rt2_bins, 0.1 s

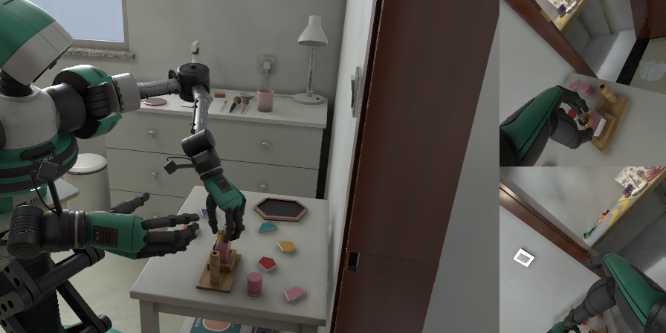R 583 -92 301, 10 99 -8, 99 -10 -5, 96, tips 15 -12 123, 21 106 124, 4 106 125, -13 107 122, -28 104 102. L 525 172 96, -2 -1 -100, -98 21 1, 30, tips 15 -24 124, 24 -69 125, 6 -70 126, -10 -40 66, -21 -39 59. Camera 1058 -648 708, -45 79 -41, 86 51 4

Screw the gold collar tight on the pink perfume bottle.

0 128 128 128 128 128 128 0 128 128 128 128 128 128 128 128 128 128 128 128 128 128 128 127 128 128 128 128 166 174 128 128 128 128 128 128 128 128 128 128 128 128 128 128 128
